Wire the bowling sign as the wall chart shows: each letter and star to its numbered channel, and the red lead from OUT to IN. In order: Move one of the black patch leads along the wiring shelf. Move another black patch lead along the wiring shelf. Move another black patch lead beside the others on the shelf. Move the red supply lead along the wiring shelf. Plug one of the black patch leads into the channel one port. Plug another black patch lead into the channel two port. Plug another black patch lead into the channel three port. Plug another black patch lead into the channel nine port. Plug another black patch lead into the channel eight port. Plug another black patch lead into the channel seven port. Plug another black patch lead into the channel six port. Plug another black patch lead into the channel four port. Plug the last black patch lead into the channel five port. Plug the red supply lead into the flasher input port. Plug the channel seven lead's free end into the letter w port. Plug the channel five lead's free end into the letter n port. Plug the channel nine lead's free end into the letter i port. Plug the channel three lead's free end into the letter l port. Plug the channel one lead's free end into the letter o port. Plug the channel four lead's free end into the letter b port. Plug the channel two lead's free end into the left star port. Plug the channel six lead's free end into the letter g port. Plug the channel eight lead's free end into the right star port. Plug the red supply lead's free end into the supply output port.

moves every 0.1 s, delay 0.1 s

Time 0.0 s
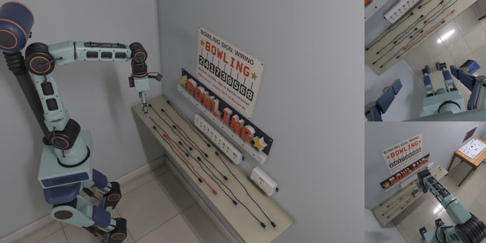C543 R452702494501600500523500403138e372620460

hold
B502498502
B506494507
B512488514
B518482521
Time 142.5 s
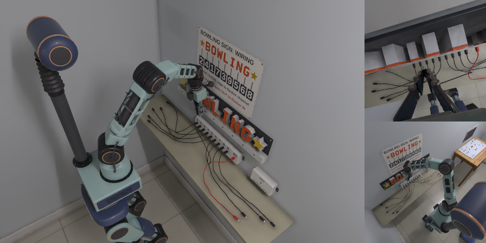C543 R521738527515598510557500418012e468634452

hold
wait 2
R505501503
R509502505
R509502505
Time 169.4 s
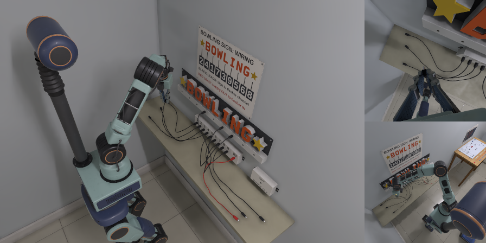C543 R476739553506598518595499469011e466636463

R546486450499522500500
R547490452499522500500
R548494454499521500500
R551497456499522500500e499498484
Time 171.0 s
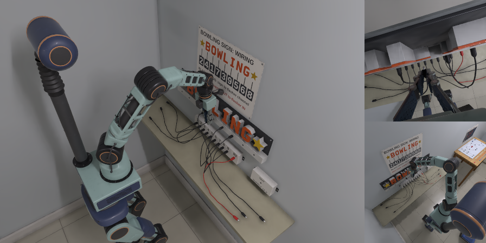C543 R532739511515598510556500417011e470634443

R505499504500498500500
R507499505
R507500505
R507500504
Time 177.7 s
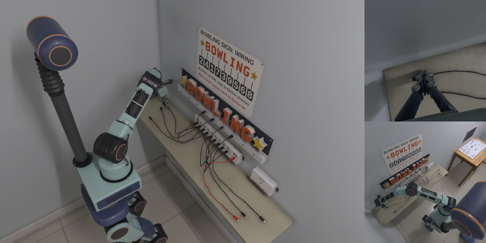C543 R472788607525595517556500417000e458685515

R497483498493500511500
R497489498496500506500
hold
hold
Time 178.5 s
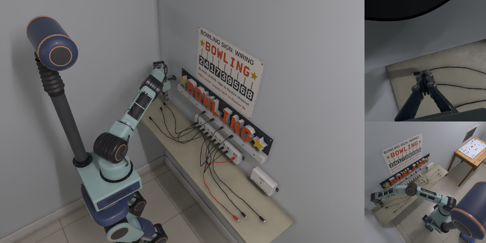C543 R471783606512599509557501417000e460690516

R495481496500498500500
R495481497500489500500e506487493
R496487499500479500500e509492494
R498491502500473499500e510495493
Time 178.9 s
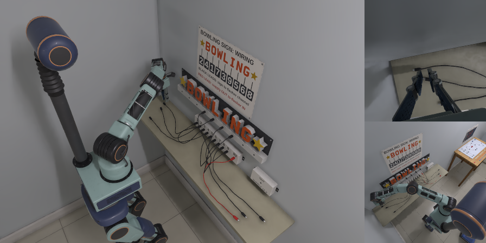C543 R469776605511599510566500425022e461685514

R498493503500471499500
R498499505500469500500
R499505507500469500500
R500508506501469500500
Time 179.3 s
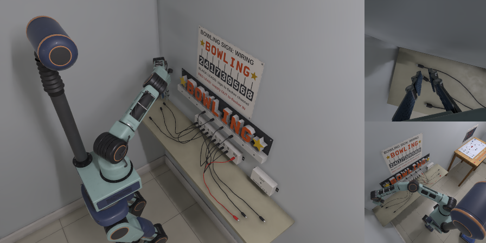C543 R469774607507599515592500461022e465684511

R500508505501469500500
R501509504501469500500
R500510504501470500500
R500509502501473500500
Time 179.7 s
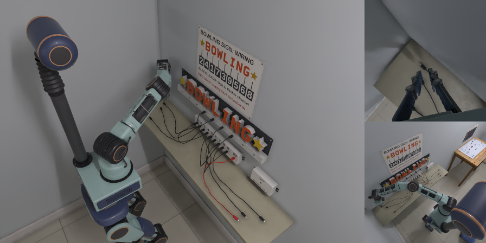C543 R469778609499599517600500507022e468690511

R500507501501478500500
R500508501500484500500
R500508501500489500500
R499506500
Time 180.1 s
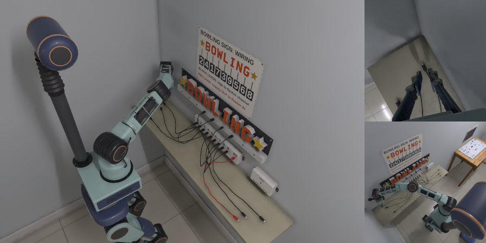C543 R469782610494599516593500536022e469695512

hold
hold
R500500501500500500500
hold
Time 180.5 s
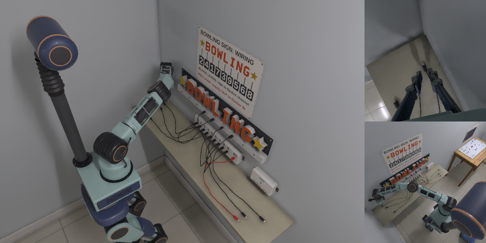C543 R469783610494598516592499539022e469696512

R500500500
R500500500500500500503
R500505502500499500503e500508501
R499511503500498500500
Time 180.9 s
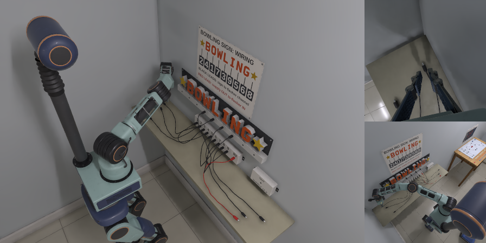C543 R469783610494598516592500540025e469698513

R499516503
R498516503
R498515504
R498511504
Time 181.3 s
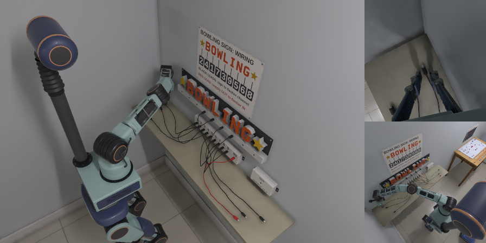C543 R468789611493599516591500541025e468702514

R499506502
hold
hold
R500500501500500500490
R500500501500500500490
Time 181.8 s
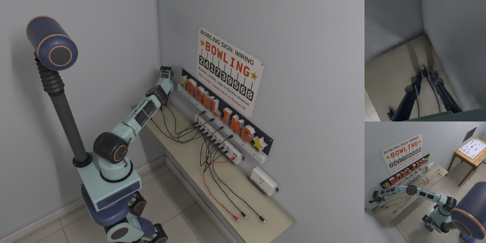C543 R468791612493598516591500541025e466704515

R500500501500500500475
hold
hold
hold
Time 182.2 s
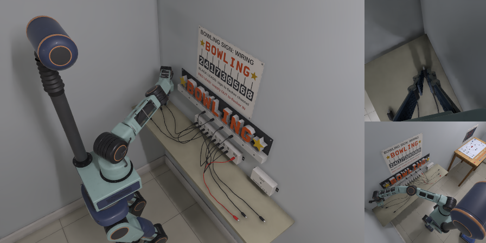C543 R468791612493599516591500540013e466705515

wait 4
R499500500
hold
hold
hold
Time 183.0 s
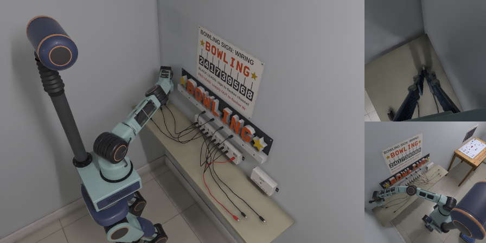C543 R467791612493599516591500540012e466705515

R500489499
R500476498500502500500
R501462494500510500500
R500454488500518500500
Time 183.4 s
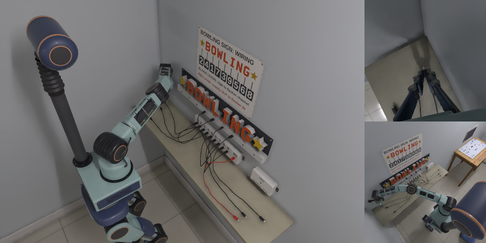C543 R467782611495598517594499534012e468697513

R501446480500523500500e514450477
R503443472499526501500
R506447464499527501500
R509451458499527501500
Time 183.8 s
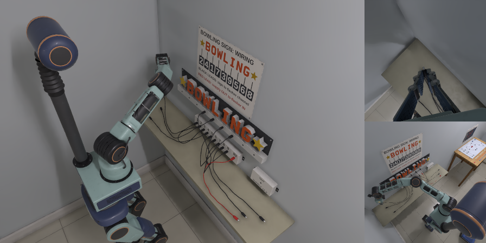C543 R468761602501598519600499502012e472679505

R512458453499525501500
R517463449499524501500e503455456
R522471447498524501500e501461455
R527477445498525501500e497465456
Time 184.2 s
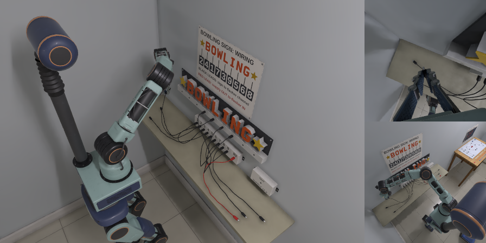C543 R474744581507598518594499465012e474655486

R531483445499525501500e494469457
R535488447499525501500e493474461
R540492449499526501500e493480467
R543496453499524500500e496487473
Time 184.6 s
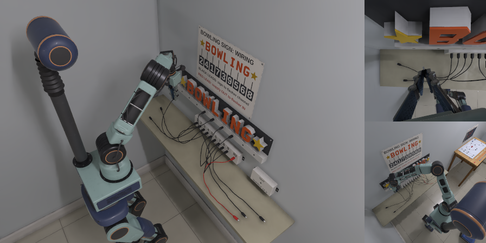C543 R489737557512598514573500432012e471641467

R542500463499517500500
R538503475499509500500
R531505487499504500500
R522506496
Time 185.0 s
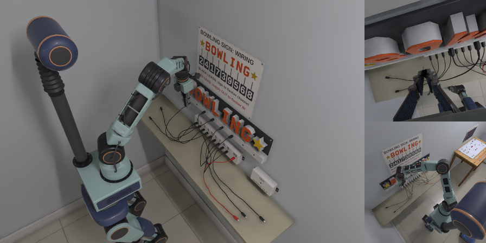C543 R507738542515598510557500418012e473638457

R512504500
hold
hold
hold
